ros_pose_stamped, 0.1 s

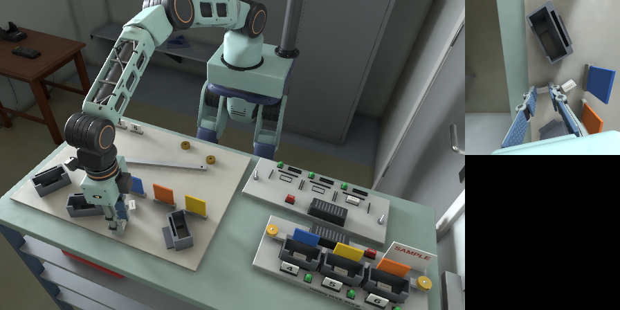R 693 -97 916, 0 1 -100, -98 -22 0, 29. Base. Camera 1070 284 1616, -69 -20 -70, -32 95 5
pose: {position: {x: 0.6935, y: -0.0970, z: 0.9157}, orientation: {x: -0.780, y: 0.626, z: 0.002, w: 0.002}}
gripper: {position: 0.0290}
base: {forward: 0.0000, left: 0.0000, turn_left: 0.000}

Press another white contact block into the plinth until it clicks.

pose: {position: {x: 0.6937, y: -0.0970, z: 0.9153}, orientation: {x: -0.780, y: 0.626, z: 0.003, w: 0.002}}
gripper: {position: 0.0000}
base: {forward: 0.0000, left: -0.0001, turn_left: 0.000}
